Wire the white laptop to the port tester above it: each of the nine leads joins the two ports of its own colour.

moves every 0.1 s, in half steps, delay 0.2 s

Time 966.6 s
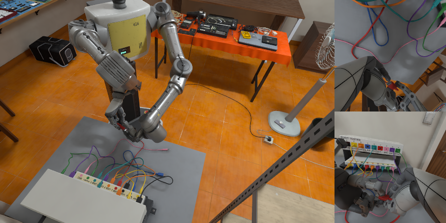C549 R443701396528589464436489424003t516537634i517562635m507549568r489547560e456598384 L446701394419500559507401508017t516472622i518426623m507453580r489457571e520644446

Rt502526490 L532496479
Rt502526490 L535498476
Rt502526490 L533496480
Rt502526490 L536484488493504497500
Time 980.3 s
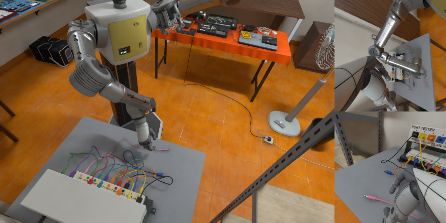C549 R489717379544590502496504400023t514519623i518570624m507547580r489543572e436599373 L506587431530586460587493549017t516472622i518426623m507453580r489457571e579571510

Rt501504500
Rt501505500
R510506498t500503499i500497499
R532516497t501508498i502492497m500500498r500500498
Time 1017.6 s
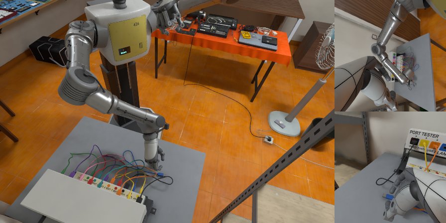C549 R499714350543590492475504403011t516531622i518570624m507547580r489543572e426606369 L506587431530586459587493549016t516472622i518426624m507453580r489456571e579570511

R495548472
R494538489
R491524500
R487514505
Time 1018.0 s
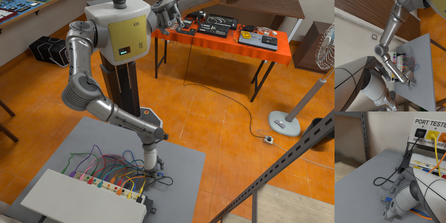C549 R499724342543590493476504403011t516531622i518570624m507547580r489543572e426614369 L506587431530586459587493549016t516472622i518426624m507453580r489456571e579570511

R484506506
R485502504
R490500502
hold
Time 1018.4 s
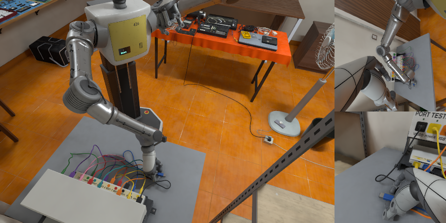C549 R497728342543590493476504403011t516531622i518570624m507547580r489543572e425617369 L506587431530586459587493549016t516472622i518426624m507453580r489456571e579570511

hold
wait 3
R498498504
hold
hold
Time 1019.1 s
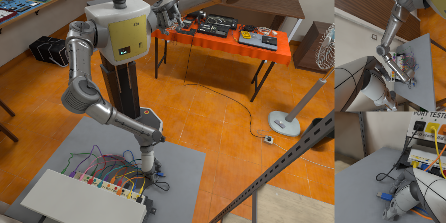C549 R496728342543590493476504403011t516531622i518570624m507547580r489543572e425617369 L506587431530586459587493549016t516472622i518426624m507453580r489456571e579570511

hold
Rt501504500i501496500
Rt501505500i501495500
Rt501505500i501495500
Rt501505500i500495500
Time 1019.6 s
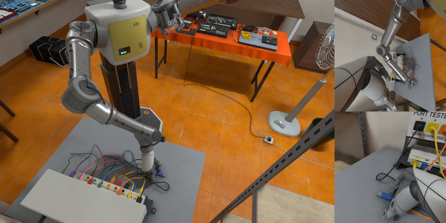C549 R496728343543590493476504403010t517532622i518569624m507547580r489543572e425617369 L506587431530586459587493549016t516472622i518426624m507453580r489456571e579570511

Rt501505500i500495500
Rt500502499i500498499
Rt501510496i502490495m500500498r500500498
Rt502518493i504482491m500500496r500500497
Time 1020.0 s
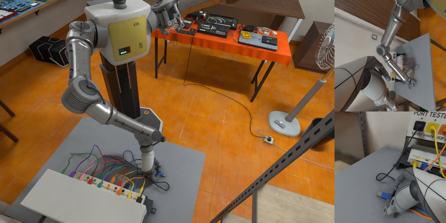C549 R496728343543590493476504403002t517537623i519565625m507547580r489543572e425617369 L506587431530586459587493549016t516472622i518426624m507453580r489456571e579570511

Rt502523491i504478488r500500497
Rt502521491m500500497r500500497
Rt502521491m500500497r500500497
Rt502521491m500500497r500500497
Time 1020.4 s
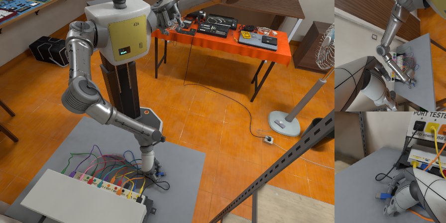C549 R496728343543590493476504403000t518539622i525562624m507547577r489543569e425617369 L506587431530586459587493549016t516472622i518426624m507453580r489456571e579570511

Rt502522491m500500497r500501497
Rt502522491m500500497r500501497
R499496502t502522490m500500497r500501497
R499490502t502522490m500500497r500501497
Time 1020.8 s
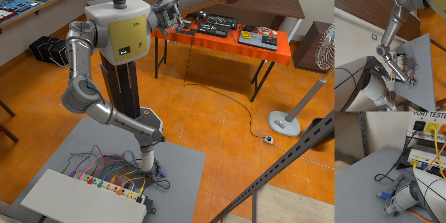C549 R496728343543590493476504403000t518539622i520563624m507547573r489544565e425617369 L506587431530586459587493549016t516472622i518426624m507453580r489456571e579570511

R504482506t502522490m500501497
R511474514500502500500t502522490r500501498
R517470530t502522490m500501499r500502499
R520470553t502522490e525484507
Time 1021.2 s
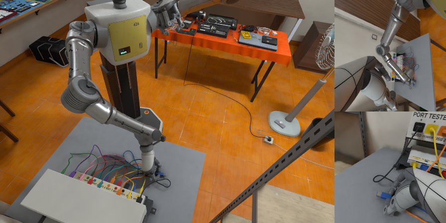C549 R496726343543590493476504403000t518539622i520563624m507547569r489545561e424615369 L506587431530586459587493549016t516472622i518426624m507453580r489456571e579570511

R520474571t502522490e532482508
R519476579t502522490
R514480570t502522490
R511482553t502522490
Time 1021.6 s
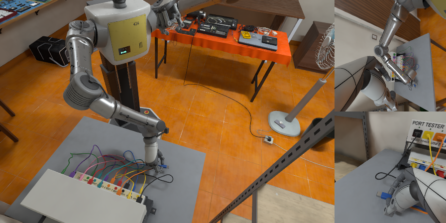C549 R500721352543590492475504403000t518539622i520563624m507548568r489547560e429611370 L506587431530586459587493549016t516472622i518426624m507453580r489456571e579570511

R507490532t502522490
R501496516t502522490
Rt502522490
Rt502522490
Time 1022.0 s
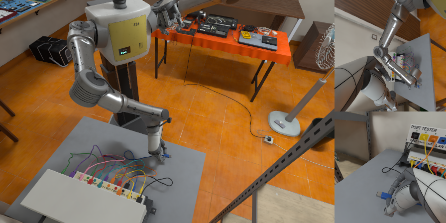C549 R503718363543590492475504403000t518539622i520563624m507548568r489547560e433610371 L506587431530586459587493549016t516472622i518426624m507453580r489456571e579570511

Rt502522490
Rt502522490
Rt502522490
R497496503t502522490 L497502501502498501500t500498500i500502499
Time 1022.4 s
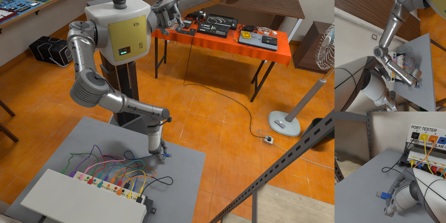C549 R503718364543590492475504403000t518539622i520563624m507548568r489547560e433610371 L506587431530586459587493549016t516472622i518426624m507453580r489456571e579570511

R490490513500502500500t502522490 L498516490509490504500t500497499i500504498m500500499
R479480526500506500500t502522490 L497536477517478510500t500499500i500502500m499500500
R471472535500508500500t502522490 L499566458531460519500t500497499i500503499
R463468542500508500500t502522490 L500590443541444525500t500500501i500499501
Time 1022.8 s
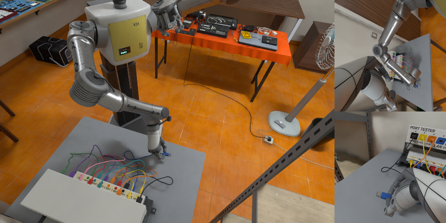C549 R502716366543590492474504403000t518539622i520563624m507548568r489547560e433609371 L506590430530589465585492553013t516470622i518429623m507453580r489456571e578570510

R457466546497510501500t502522490 L501608435548434529500
R449466549497512503500t502522490 L501616430552428530500m500499500e480536418
R439468551495512502500t502522490 L505622432554428531500e479544420
R430470552492514503500t502522490 L507624433554428531500
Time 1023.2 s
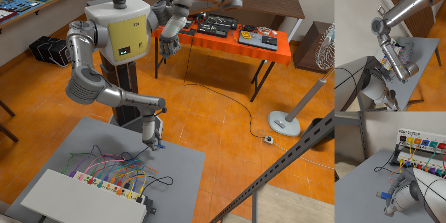C549 R494710374542590488468503405000t518539622i520563624m507548568r489547560e431606371 L506609419519598504560485579013t516470622i518428624m506453580r489456571e576574497

R422474550491516505500t502522490 L508624433552428530500
R421478547489516504500t502522490 L510626434552428530500
R436484534492512503500t502522490 L509626436551434528500
R456490524494508504500t502522490 L507628437552440526500
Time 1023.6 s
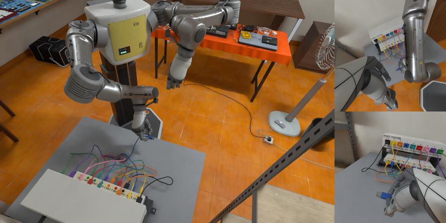C549 R479704384539590479458497409000t518539622i520563624m507548568r489547560e430604371 L506634407484588544521459589014t516470623i518428624m506453580r489456571e571585482

R476496513t502522490 L504628438550448525500
Rt502522490 L501630441550454525500e443592428
Rt502522490 L491630448551458523500
Rt502522490 L477630454551458523500
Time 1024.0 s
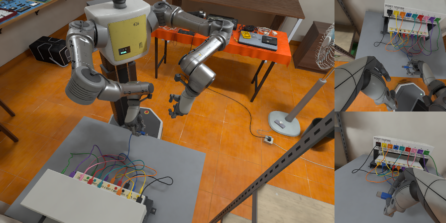C549 R471702387537589474454493411000t518539622i520563624m507548568r489547560e431606371 L506660394448561559499430571014t516470623i518428624m506453580r489456571e565603468

Rt502522490 L456628467549458522500
Rt502522490 L440620477549458522500
Rt502522490 L427606491546460523500
Rt502522490 L422588502543464522500
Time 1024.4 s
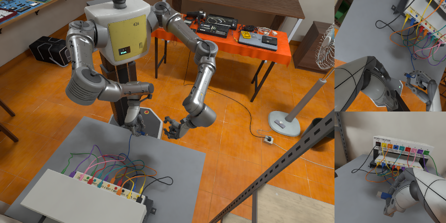C549 R471703387536590474454493411000t518539622i520563624m507548568r489547560e431606371 L499685384423528557496408539014t516470623i518428624m506453580r489456571e549623455

Rt502522490 L437560508531474514500
Rt502522490 L456536509520482509500
Rt502522490 L479514508509490504500
Rt502522490
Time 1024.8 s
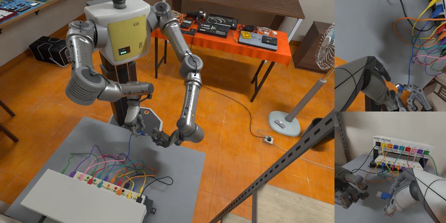C549 R471703387536590474454493411000t518539622i520563624m507548568r489547560e431606371 L484700383409502542504401512014t516470623i518428624m506453580r489456571e532640449

Rt502522490
Rt502522490
Rt502522490
Rt502522490
Rt502522490
Rt502522490
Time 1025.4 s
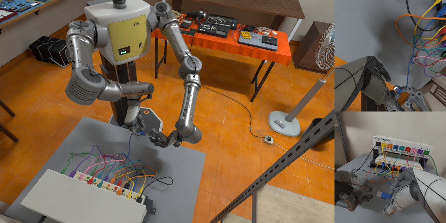C549 R471703387536590474454493411000t518539622i520563624m507548568r489547560e431606371 L483702383408500540505401510014t516470623i518428624m506453580r489456571e532642450

Rt502522490
Rt502522490
Rt502522490
Rt502522490
Rt502522490 L490496508499498497500t500499500i500501500
Rt502522490 L472496513498494495500t501494498i501506498m500500499r500500499e529492509
Rt502522490 L461498517498494495500t500498500i500502500m500500501r500500501e530492512
Rt502522490 L463498518t500496499i500504499m500500501r500500501
Rt502522490 L471498515t500501501i500500501
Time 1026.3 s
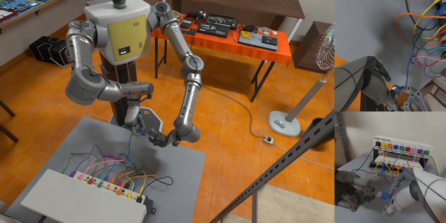C549 R471703387536590475454493411000t518539622i520563624m507548568r489547560e431606371 L480702384408502538503401510011t517468622i518429624m506453580r489456571e535642451

Rt502522490 L479498512t500501500
Rt502522490 L488498508
Rt502522490
Rt502522490
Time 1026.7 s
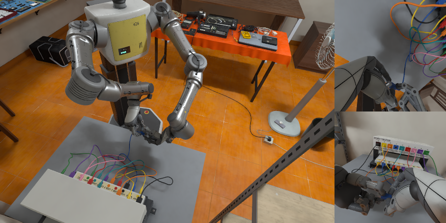C549 R471703387536590474454493411000t518539622i520563624m507548568r489547560e431606371 L474702386407503537501401511009t517467622i518431624m506453580r489456572e539641453

Rt502522490
Rt502522490
Rt502522490
Rt502522490
Rt502522490
Rt502522490
Rt502522490 L499498502
Rt502522490
Rt502522490
Rt502522490 L500498504t500499500i500502499
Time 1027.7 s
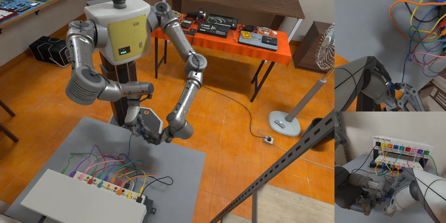C549 R471703387536590474454493411000t518539622i520563624m507548568r489547560e431606371 L473702386407503537501401511010t517468622i518431624m506453580r489456572e539641453

Rt502522490 Lt501496500i500506499
Rt502522490 Li500505500
Rt502522490 Lt501496500i500505500
Rt502522490 L501498503t501496500i501505500
Rt502522490 Lt501496500i501505500
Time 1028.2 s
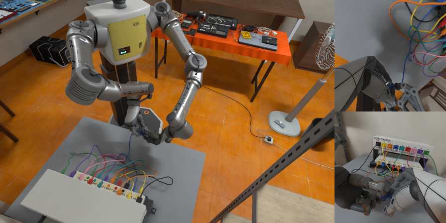C549 R471703387536590474454493411000t518539622i520563624m507548568r489547560e431606371 L473702386407503537501401511004t517464622i519435624m506453580r489456572e539641453

Rt502522490 Lt500499500i500501499
Rt502522490 Lt500496498i500505497m500500499r500500499
Rt502522490 Lt501492497i501509495m500500496r500500497
Rt502522490 Lt501490496i502511494
Rt502522490 Lt501490497i502510495m500500497r500500497
Rt502522490 Lt501490497m500500497r500500497
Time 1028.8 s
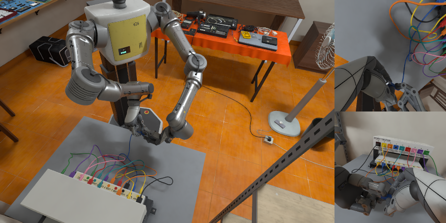C549 R471703387536590474454493411000t518539622i520563624m507548568r489547560e431606371 L473702386407503537501401511000t518462622i519438624m507453579r489456570e539641453

Rt502522490 Lt501490497m500500497r500500497
Rt502522490 Lt501490497m500500497r500500497
Rt502522490 Lt501490496m500500497r500499497
Rt502522490 Lt501490496m500500497r500499497
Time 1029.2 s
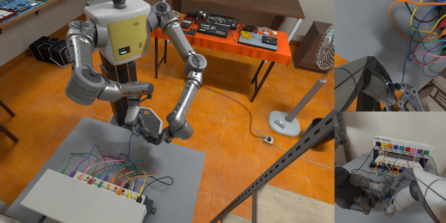C549 R471703387536590474454493411000t518539622i520563624m507548568r489547560e431606371 L473702386407503537501401511000t518461622i519438623m507453574r489456566e539641453

Rt502522490 Lt501490496m500500497r500499497
Rt502522490 Lt501490497m500500497r500499497
Rt502522490 Lt501490497m500499498
Rt502516493i502483491 Lt501490496r500499499
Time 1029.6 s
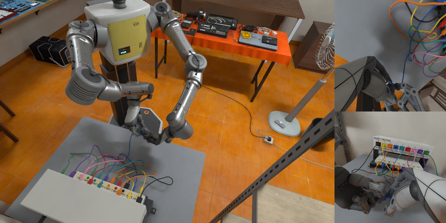C549 R471703387536590474454493411000t518539622i520563624m507548568r489547560e431606371 L473702386407503537501401511000t518461622i519438623m507453570r489455562e539641453

Rt500506498i500494497 Lt501490496m500499499
Rt500499500i501500500 Lt501490496
Ri501501500 Lt501490496
Lt501490496
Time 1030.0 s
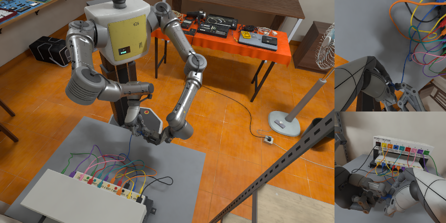C549 R471703387536590474454493411001t518538622i519563624m507548568r489547560e431606371 L473702386407503537501401511000t518461622i519438623m507452568r489454560e539641453

Rt500500499i500501500 Lt501491497
Rt500498500i500503500 Lt501491497
Rt499493499i499506499m500499504r500499503 Lt501490497
Rt499492500i499507499m500499507r500497507 Lt501490497
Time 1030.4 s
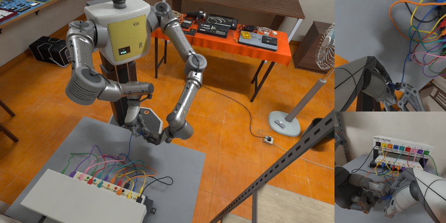C549 R471703387536590474454493411004t517537622i520566624m507548568r489547560e431606371 L473702386407503537501401511000t518461622i519438623m507451568r489454560e539641453

Rt499495500i498504499m500498508r500497507 Lt501490496
Ri499501500m500500507r500498506 Lt501490496
Rm500500505r500499504 Lt501490496
Lt501490497
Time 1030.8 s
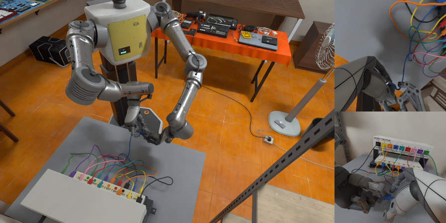C549 R471703387536590474454493411013t516530622i518572623m507546576r489544567e431606371 L473702386407503537501401511000t518461622i519438623m507451568r489454560e539641453

Rr500500502 Lt501490497
Lt501490497
R498494504 L500498504501500503500t501490496
R497490503498498499500 L500500504502500505500t501490496
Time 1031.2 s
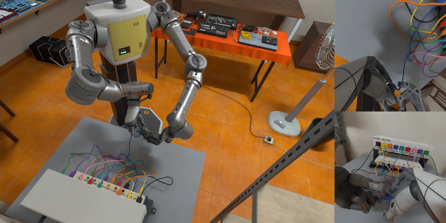C549 R471703387536590474454493411013t516530622i518572624m507547579r489543571e431606371 L473702386407503537501401511000t518461622i519438623m507451568r489454560e539641453

R494490504498496499500 Lt501490496
R494492504500496500500 Lt501490497
R497494503500496500500 Lt501490497
Lt501490497
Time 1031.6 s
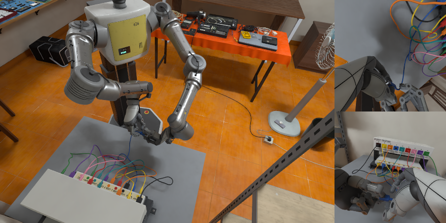C549 R470701387537589475456493411013t516530622i518572624m507547579r489543571e430605371 L473702386407500537504401510000t518461622i519438623m507451568r489454560e538642453

Lt501490496
Lt501490496
Lt501490496
Lt501490497
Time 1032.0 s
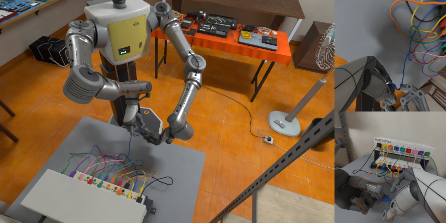C549 R470701387537589475457493410013t516530622i518572624m507547579r489543571e430604370 L473702386407500537504401510000t518461622i519438623m507451568r489454560e538642453

Rt500499501i500502502 Lt501490497
Rt498493507i498510508 Lt501490497
Rt496479512i498524512 Lt501490496i502510496
Rt494468509i499529508m500500501 Lt501490496
Rt495471503i501523502 Lt501490496
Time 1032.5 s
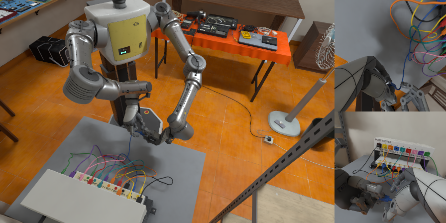C549 R470701387537589475457493410022t515525627i516580630m507547580r489543571e430604371 L473702386407500537504401510000t518461622i519438623m507451568r489454560e538642453

Ri501515498 Lt500490496
Lt501490496
Rt500496499 Lt501490496
Ri500501500 Lt501490496
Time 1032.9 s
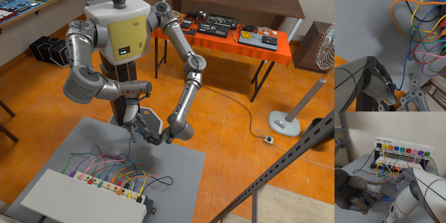C549 R470701387537589475457493410069t509493634i517610635m507547580r489543571e430604371 L473702386407500537504401510000t518461622i520438624m507451568r489454560e538642453

Lt501490496
Lt501490496
Lt501490496
hold
hold
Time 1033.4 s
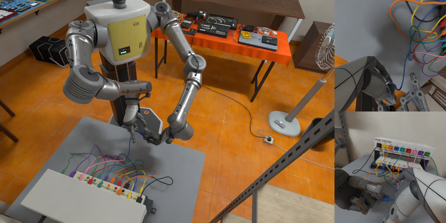C549 R470701387537589475457493410073t509490633i516612634m507547580r489543571e430604371 L473702386407500537504401510000t518461622i520438624m507451568r489454560e538642453

hold
R500498504t501506501i500493501
Rt502510501i500490501
Rt502511501i500489501
Rt502511500i500490500
Rt502510500i500490500
Rt502510500i500489500
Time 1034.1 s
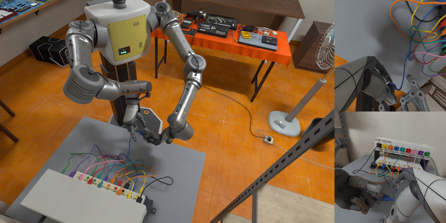C549 R470701388537589475457493410056t510501634i517600636m507547580r489543571e430604371 L473702386407500537504401510000t518461622i520438624m507451568r489454560e538642453

Rt502510500i500490500
Rt502511500i500489500
Rt502510500i500490500
Rt501508500i499489500
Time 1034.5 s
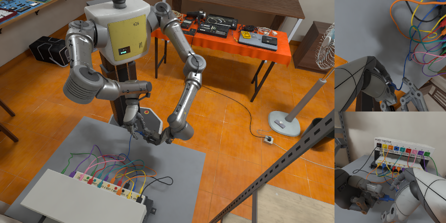C549 R470701388537589475457493410036t513514634i517586636m507547580r489543571e430604371 L473702386407500537504401510000t518461622i520438624m507451568r489454560e538642453

Rt501507500i500490500
Rt501507501i500494500
Rt499498500
Rt500507498i501489497m500500498r500500499
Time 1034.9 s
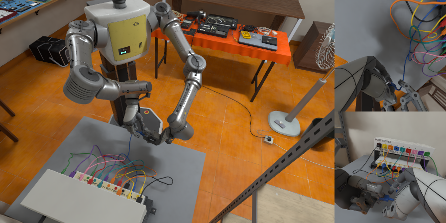C549 R470701388537589475457493410019t514525634i516573636m507547580r489543571e430604371 L473702386407500537504401510000t518461622i520438624m507451568r489454560e538642453

Rt501502500i500498500m500501500r501500500
R501498503497500503500t501504500i500498500
R503500503493500510500t500502501i499499501m500500501
R504500502492500512500t501504500i500496500
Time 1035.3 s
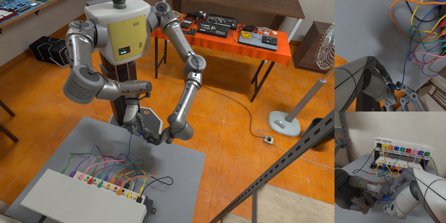C549 R470701388537589475457493410012t515529634i517568635m507547580r490543571e430604371 L473702386407500537504401510000t518461622i520438624m507451568r489454560e538642453

Rt500504500i500496500r499500500
Rt501505500i501495500
hold
Rt501504500i501495500
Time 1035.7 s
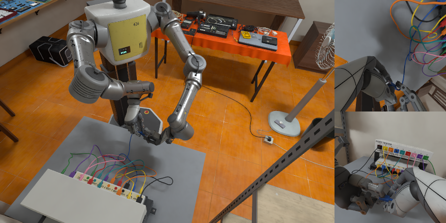C549 R470701387532590472458487410006t516533634i517564635m507547580r489543571e434605372 L473702386407500537504401510000t518461622i520438624m507451568r489454560e538642453

Ri500496499
Rt501513496i502486495m500500498r500501498
Rt502523491i504477489m500500496r500500497
Rt503527489i505473487r500500497
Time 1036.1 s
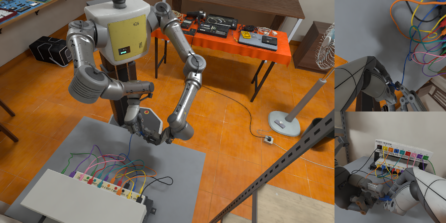C549 R470701387532590472458487410003t516535634i517562636m507547580r489543571e434605372 L473702386407500537504401510000t518461622i520438624m507451568r489454560e538642453

Rt503527489i505472487m500500497r500500497
Rt502526490m500500497r500500497
Rt503526489i505472487m500500497r500500497
Rt503527489m500500497r500501497 Lt502493498i501508497
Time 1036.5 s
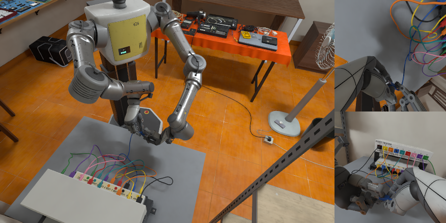C549 R470701387532590472457487410001t516537634i517561635m507547576r489544567e434605372 L473702386407500537504401510000t518461622i520438624m507451568r489454560e538642453

Rt503527489m500500497r500501497 Lt500498499i500503499
Rt503527489m500500497r500501497 Lt500501500i500499500
Rt503527489m500500497r500501497
Rt503527489m500500497 Li500499500
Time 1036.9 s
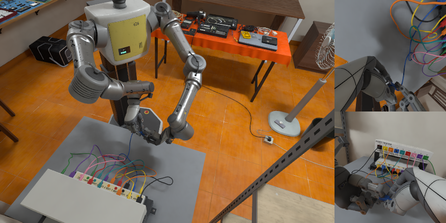C549 R470701387532590472458487410001t516537634i517561635m507547572r489545563e434605372 L473702386407500537504401510001t518462622i519437624m507451568r489454560e538642453

Rt503527489m500501498r500501499 Lt500501500i500499500
Rt503527489m500501498r500501499 Lt500503500i500497500
Rt503527489m500501499 Lt499508500i499492499m500501504r500501503
Rt502527489 Lt498509500i498491499m500501506r500502506
Rt502527489 Lt499506500m500500506r500503507
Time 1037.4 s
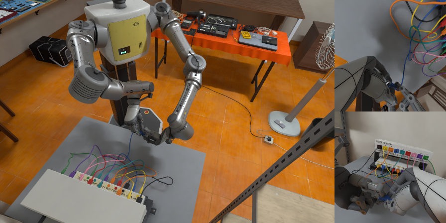C549 R470701387532590472458487410001t516537634i517561635m507548568r489546560e434605372 L473702386407500537504401510004t517464622i519435624m507451568r489454560e538642453

Rt502527489 Lm500500507r500501506
Rt502527489 Lm500500506r500500505
Rt502527489
Rt502527489 Lm500500502
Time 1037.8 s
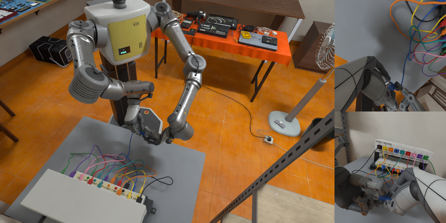C549 R470701387532590472458487410001t516537634i517561635m507549568r489546560e434605372 L473702386407500537504401510016t516472622i518426623m507452575r489457568e538642453

Rt502527489
Rt502527489 L506498501
Rt502527489 L514498498
Rt502527489 L527496493
Rt502527489 L539496487
